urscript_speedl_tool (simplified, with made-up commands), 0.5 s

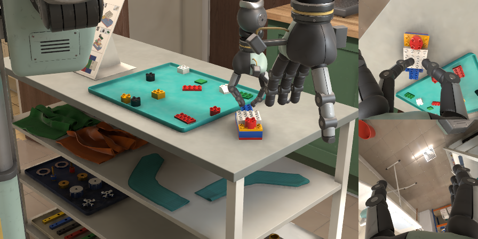R 189 358 837, 0 100 0, -29 0 96, 126, tips 0 -75 145, 23 74 147, 0 74 147, -23 74 147. L 182 604 1496, -1 100 1, -100 -1 -1, 14, tips 0 16 145, 23 -103 129, 0 -15 147, -23 -102 130. Base. Camera 702, 0 40 92, 100 1 0

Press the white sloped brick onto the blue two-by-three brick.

right: speedl(in_tool([0.000, 0.001, 0.000, 0.00, 0.00, 0.00]), a=5)
right: rq_move(0)
right: set_thumb([0.000, 0.000, 0.000])
right: set_index([0.000, 0.000, 0.000])
right: set_middle([0.000, 0.000, 0.000])
right: set_ring([0.000, 0.000, 0.000])
left: speedl(in_tool([-0.212, 0.022, 0.020, 0.04, 0.00, -0.32]), a=5)
left: rq_move(169)
left: set_thumb([0.000, 0.018, 0.000])
left: set_index([0.000, 0.000, 0.000])
left: set_middle([0.000, -0.019, 0.000])
left: set_ring([0.000, 0.000, 0.000])
set_base([0.000, 0.000, 0.000])
